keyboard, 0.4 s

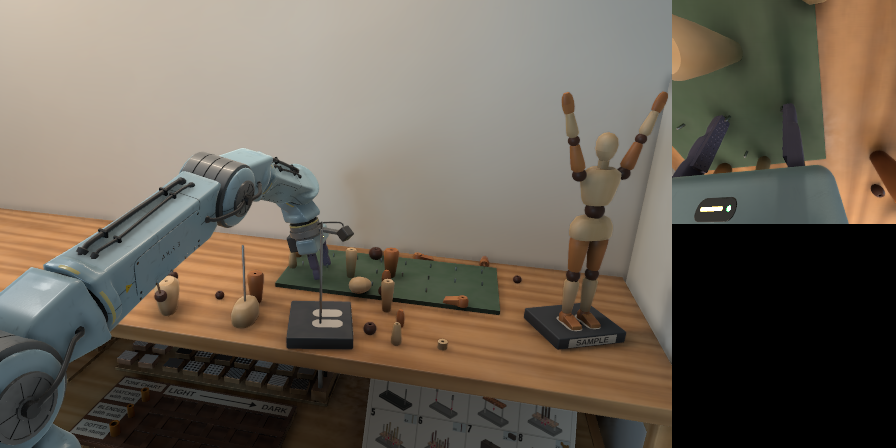R -29 514 1101, 26 96 -6, -23 0 -97, 67. Camera 541, 1 34 94, 100 -2 0

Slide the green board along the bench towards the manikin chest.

> a4 w1 x9
